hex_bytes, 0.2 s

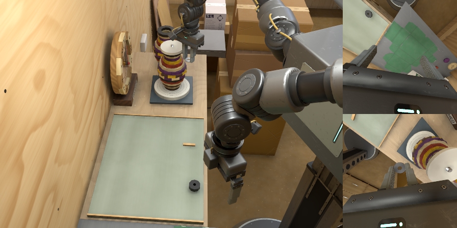R 71 824 1162, 0 100 0, -75 0 66, 27. L 119 696 480, 0 100 0, 37 0 -93, 110. Base. Camera 1091, 0 70 71, 100 0 0

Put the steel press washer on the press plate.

7689F571880C7FE81BE5A800800800800800800000800800800
